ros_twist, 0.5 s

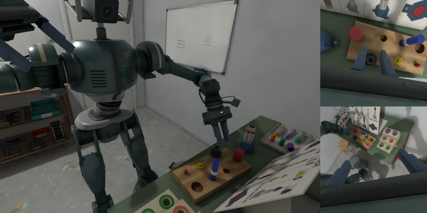R 335 -211 449, 47 57 -68, 68 -72 -13, 110. L 476 276 115, 50 -4 -87, -8 -100 0, 29. Base. Camera 738 -234 496, -72 55 -43, 60 80 2

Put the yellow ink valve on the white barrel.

right_twist: {linear: {x: 0.000, y: 0.000, z: 0.000}, angular: {x: 0.00, y: 0.00, z: 0.00}}
right_gripper: {position: 0.110}
left_twist: {linear: {x: -0.023, y: -0.177, z: -0.064}, angular: {x: 0.00, y: 0.04, z: -0.37}}
left_gripper: {position: 0.029}
cmd_vel: {linear: {x: 0.000, y: 0.000}, angular: {z: 0.000}}
